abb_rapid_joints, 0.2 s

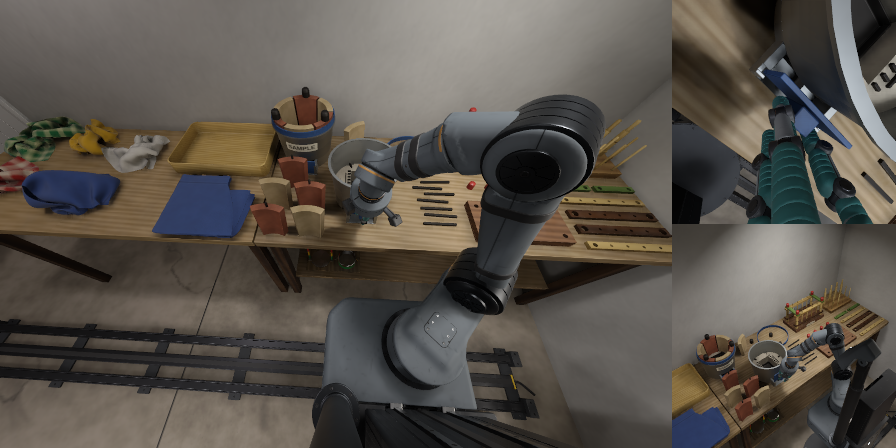R joints 43 -96 10 127 -36 41 -28, 428 108 82, 31 0 -95, 95 1 31, 28. Torso joints 594. Base. Camera 10 173 674, 54 3 -84, 6 -100 0
MoveAbsJ [42.9,-96.2,10.0,126.6,-36.4,41.0,-27.8], vmax, fine, tool0;
g_MoveTo 28.4;
Set_torso [594.1];
Set_base [0.0,0.0,0.0];

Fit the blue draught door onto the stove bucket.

MoveAbsJ [43.0,-96.1,10.4,126.7,-36.7,40.4,-27.3], vmax, fine, tool0;
g_MoveTo 0.0;
Set_base [0.0,-0.2,0.0];
